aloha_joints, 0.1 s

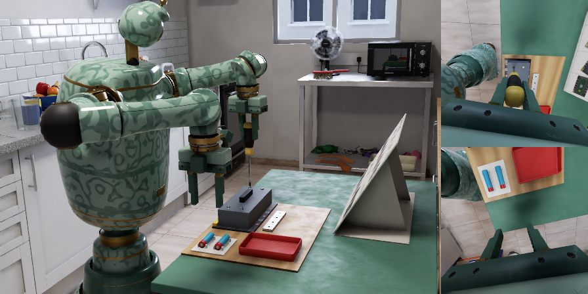R joints 117 73 -103 121 -119 109 -72, 417 -338 177, 0 1 -100, 99 -11 0, 50. L joints 112 32 -87 117 -118 117 119, 411 106 229, 3 3 -100, 96 -29 1, 29. Torso joints 276. Base. Camera 768 -1375 568, -28 93 -24, 96 28 -3
[1.950, 0.564, -1.519, 2.048, -2.057, 2.045, 2.085, 0.26, 2.044, 1.269, -1.806, 2.104, -2.078, 1.898, -1.249, 0.46, 0.276, 0.000, 0.000, 0.000]

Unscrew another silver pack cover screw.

[1.894, 0.559, -1.463, 2.030, -2.103, 2.118, 2.544, 0.17, 2.044, 1.269, -1.805, 2.104, -2.078, 1.898, -1.249, 0.46, 0.276, 0.000, 0.000, 0.000]
